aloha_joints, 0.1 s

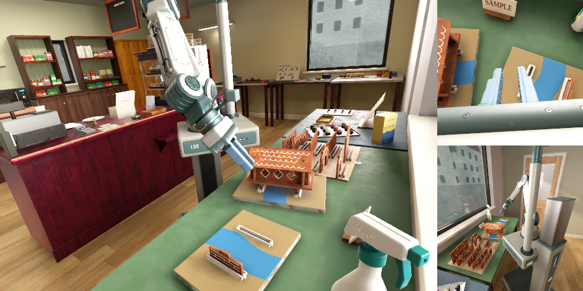R joints 32 36 28 106 38 36 76, 610 35 190, 28 56 -78, 90 -44 0, 20. Torso joints 494. Base. Camera 1108 -105 431, -93 14 -34, 18 98 -10
[0.550, 0.621, 0.484, 1.851, 0.657, 0.624, 1.330, 0.19, 0.494, 0.000, 0.000, 0.000]

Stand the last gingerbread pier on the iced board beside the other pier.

[0.540, 0.568, 0.528, 1.920, 0.630, 0.690, 1.266, 0.19, 0.494, 0.000, 0.000, 0.000]
